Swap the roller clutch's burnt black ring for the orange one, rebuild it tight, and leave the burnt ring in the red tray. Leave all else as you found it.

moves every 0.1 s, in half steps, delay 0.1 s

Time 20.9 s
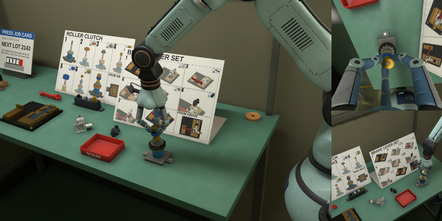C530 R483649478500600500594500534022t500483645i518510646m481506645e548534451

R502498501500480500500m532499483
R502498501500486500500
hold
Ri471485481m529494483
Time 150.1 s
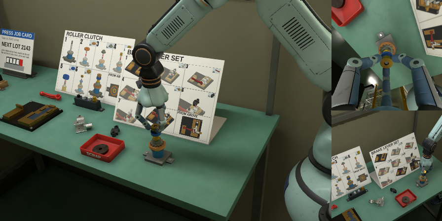C530 R484648479499600500599501513028t500478646i518511646m480510646e548533451

R500500500500404500500
R500502500502398501500
R500500500502398501500t500499500i502501500m499501500
R501500498501398498500t500499500
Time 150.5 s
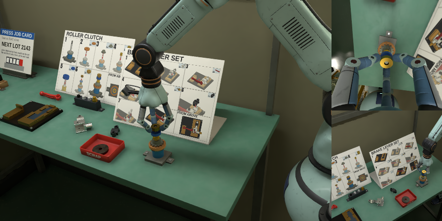C530 R484648479499600500570501571031t500476646i520512646m479511646e549533451

R500500500501398498500t500498500m498501500
R500500500500396500500i501501501m499501501
R500500500500396500500t500499501
R500500500500398500500
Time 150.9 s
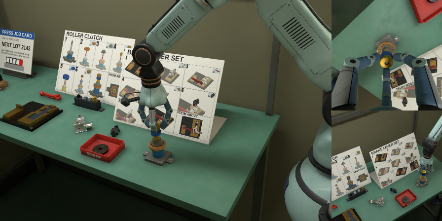C530 R484648479499600500499500600035t500474646i522513646m478512646e549533451

R500500500500398500500
R500500500500398500500
R500500500500398500500
R500500500501398498500
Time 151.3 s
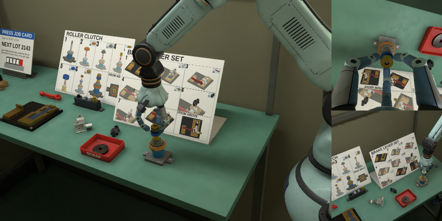C530 R484648479499600499429500570036t500474647i522513647m478513647e549533451

R500500500503398499500
R500500500500398500500
R500500500500398500500
R500500500500398500500
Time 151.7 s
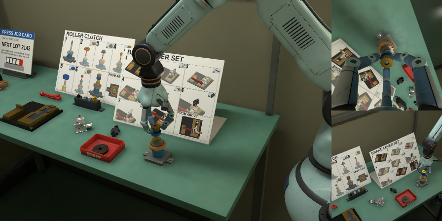C530 R484648479500600500400500500035t500474647i522513647m478513647e548533451

R500500500500398500500
R500500500500396500500
R500500500502398501500
R500500500502398501500
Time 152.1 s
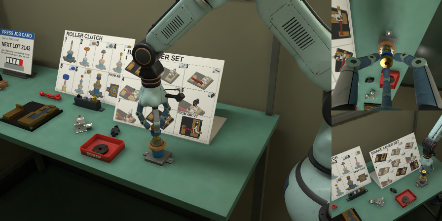C530 R484648479500600499429499429035t500474647i522513647m478513647e548533452

R500500500501398498500
R500500500501398498500
R500500500500396500500
R500500500500396500500
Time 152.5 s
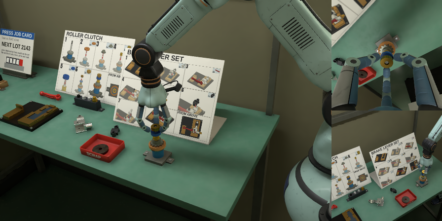C530 R484648479500600500499500400035t500474647i522513647m478513647e548533451

R500500500502396501500
R500500500502398501500
R500500500500404500500
R500500500500440500500
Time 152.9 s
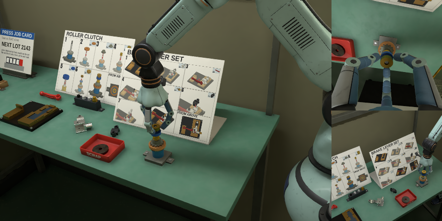C530 R484648479500600500569500428035t500474647i522513647m478513647e548533451

R500500500500480500500
hold
hold
R500500500500502500500t500506500i495497500m505497500
R500500500500506500500
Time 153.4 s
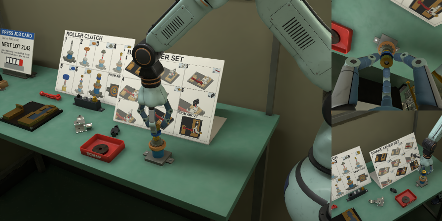C530 R484648479500600500581500441035t500474647i522513647m478513647e548533451

R500500500500512500500t500506500i495496500m505497500
R500500500500522500500t500503498i496497498m504498498
R500500500500546500500t500507496i492495495m509495495
R500500500500570500500t500511495i486493493m513492493
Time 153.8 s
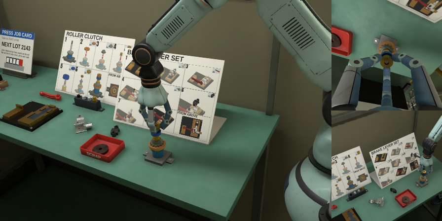C530 R484648479500600500575500434027t500479647i519511647m482511647e548533451

R500500500500590500500t500511495i486493493m513492493
R500500500500602500500
R500500500500608500500
R500498500499608502500t500510496m512492494
